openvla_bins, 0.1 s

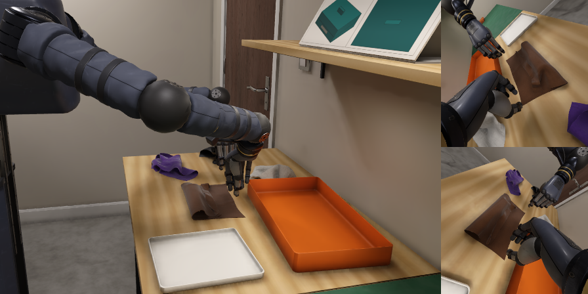R 38 113 1172, -2 96 28, -27 -27 93, 22, tips 15 29 124, 21 65 125, 4 65 125, -12 65 121, -27 67 109. L -1 54 1388, -2 96 29, -21 -29 93, 10, tips 15 -29 124, 15 -65 126, 6 -43 75, -10 -40 66, -22 -39 60. Base. Camera 520, 2 -96 -28

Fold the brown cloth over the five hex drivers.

131 134 130 129 121 126 58 128 128 128 128 128 128 128 128 128 128 128 128 128 128 128 131 134 126 128 134 130 26 128 128 128 128 128 128 128 128 128 128 128 128 128 128 128 128 128 128
